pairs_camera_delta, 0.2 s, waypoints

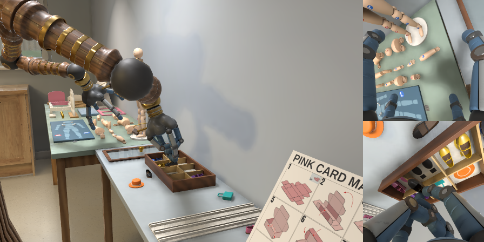R -33 143 1316, 36 92 14, 82 -38 43, 0, tips 0 35 114, 10 0 178, 0 -8 139, -10 0 179. L -386 -46 1762, 38 66 64, 70 24 -67, 195, tips 0 110 179, 110 0 179, 0 -110 179, -110 0 179. Base. Camera 500, 0 -98 -21

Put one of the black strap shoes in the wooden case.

R: position x=+2 y=+5 z=+5 rotation rx=+2.1 ry=+4.7 rz=-0.6 thumb thumb_x=+0 thumb_y=-1 thumb_z=+7 index index_x=-6 index_y=+0 index_z=-4 middle middle_x=+0 middle_y=-8 middle_z=-11 ring ring_x=+6 ring_y=+0 ring_z=-4 | L: position x=+0 y=+0 z=+0 rotation rx=+0.0 ry=+0.1 rz=+0.3 | base forward=+0 left=+0 turn_left=+0.0
